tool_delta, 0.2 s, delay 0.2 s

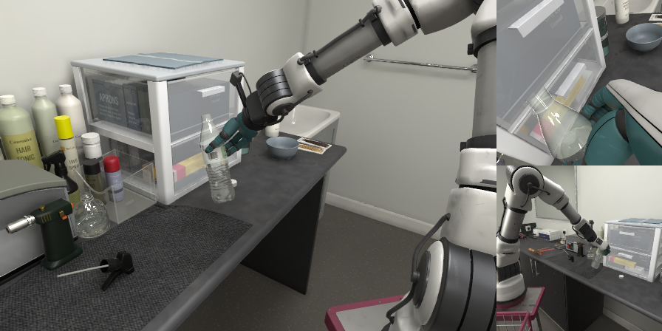R -72 300 733, -74 67 -3, 24 30 92, 48, tips 15 16 124, 20 79 125, 4 80 125, -12 77 122. Camera 479, 2 43 90, 100 -4 0

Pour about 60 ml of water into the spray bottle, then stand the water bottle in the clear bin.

R512415552525478502485t502531492i500482496m500491498r501494499
